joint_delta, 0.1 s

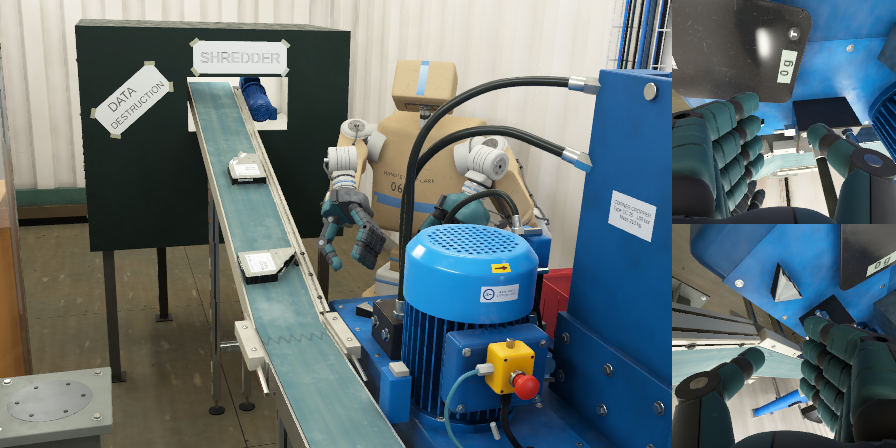R joints 73 -5 77 13 -95 -64, 754 91 143, 51 38 -77, -18 92 34, 45, tips 0 -38 181, 43 33 184, 14 33 184, -14 33 184, -43 33 184. L joints 61 43 88 -125 111 67, 698 302 150, 36 -24 -90, 71 70 10, 56, tips 0 43 180, 43 -39 184, 14 -39 184, -14 -39 184, -43 -39 184. Torso joints 245. Camera 2260 835 742, -85 -44 -29, -47 88 3

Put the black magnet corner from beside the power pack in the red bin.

R553543475503438516499t500501500i500500500m500500500r500500500l500500500 L512474475488505579501t500501500i500500500m500500500r500500500l500500500
